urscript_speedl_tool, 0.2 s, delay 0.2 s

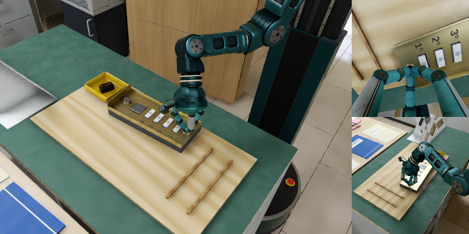R 63 673 640, 0 100 0, -11 0 99, 1, tips 0 -9 150, 8 4 151, -7 4 151. Base. Camera 1591, 3 70 71, 100 -4 0

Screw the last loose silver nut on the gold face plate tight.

speedl(in_tool([0.003, -0.005, -0.035, 0.04, 0.01, 0.56]), a=5)
rq_move(238)
set_thumb([0.000, -0.006, 0.007])
set_index([0.004, 0.000, 0.005])
set_middle([0.000, 0.005, 0.005])
set_base([0.000, 0.000, 0.00])
